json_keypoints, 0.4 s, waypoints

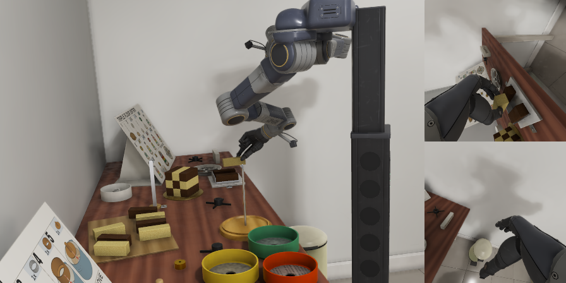R 319 -406 346, 12 5 -99, 29 -96 -2, 96, tips 15 -12 123, 21 106 124, 4 106 125, -13 107 122, -28 104 102. L 368 -176 91, 61 46 -64, -54 84 8, 23, tips 14 -27 124, 24 -65 125, 6 -66 125, -10 -42 59, -22 -40 54. Base. Camera -161 1474 515, 36 -91 -20, -93 -35 -7
{"right": {"points": [305.0, -411.8, 465.0, 302.2, -350.0, 346.9, 335.8, -461.1, 345.1], "thumb": [14.9, -12.1, 123.1], "index": [21.1, 105.6, 124.2], "middle": [3.9, 106.3, 125.3], "ring": [-12.6, 106.7, 121.6], "little": [-28.2, 104.4, 102.2]}, "left": {"points": [294.2, -231.2, 168.6, 355.9, -158.0, 93.1, 379.4, -194.2, 89.6], "thumb": [14.4, -27.1, 123.9], "index": [24.0, -64.7, 125.4], "middle": [6.1, -65.9, 124.7], "ring": [-10.4, -41.6, 58.8], "little": [-21.6, -40.3, 53.8]}, "base": [0.0, 0.0, 0.000]}

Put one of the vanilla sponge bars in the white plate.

{"right": {"points": [304.8, -411.0, 465.3, 302.2, -349.4, 347.1, 335.7, -460.4, 345.4], "thumb": [14.9, -12.0, 123.1]}, "left": {"points": [291.7, -227.7, 155.7, 360.2, -162.2, 80.7, 376.2, -186.7, 79.5], "thumb": [14.9, -31.0, 123.1], "index": [23.1, -62.2, 124.9], "middle": [5.7, -65.2, 124.8], "ring": [-9.7, -41.0, 59.3], "little": [-21.1, -40.2, 53.8]}, "base": [-0.6, 0.3, 0.000]}
